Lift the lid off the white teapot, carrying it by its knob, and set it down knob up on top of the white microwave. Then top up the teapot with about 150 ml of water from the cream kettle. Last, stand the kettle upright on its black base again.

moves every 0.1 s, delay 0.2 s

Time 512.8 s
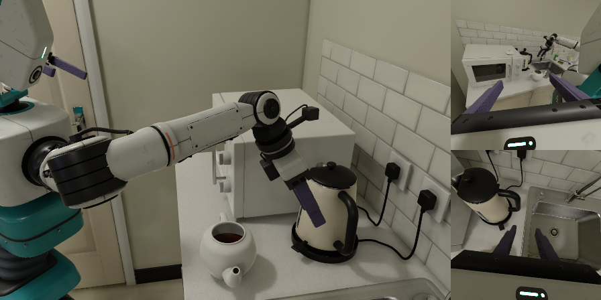C527 R547611403547588503515495401052e455557357 L389562507588532466476470408128e308604563

hold
hold
hold
hold
hold
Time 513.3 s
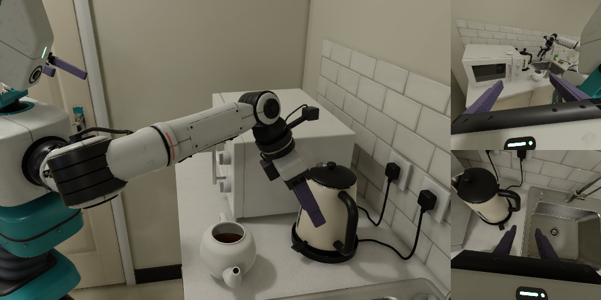C527 R547611403547588503515495401052e455557357 L389562507588532466476470408128e308604563

hold
hold
hold
hold
hold
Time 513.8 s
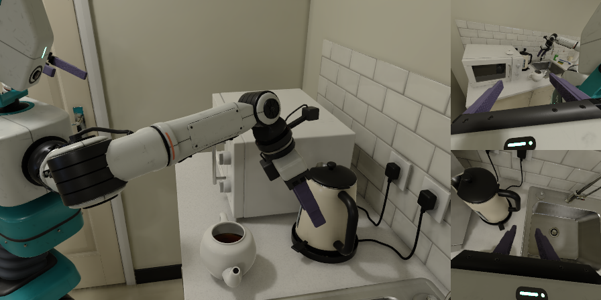C527 R547611403547588503515495401052e455557357 L389562507588532466476470408128e308604563

done
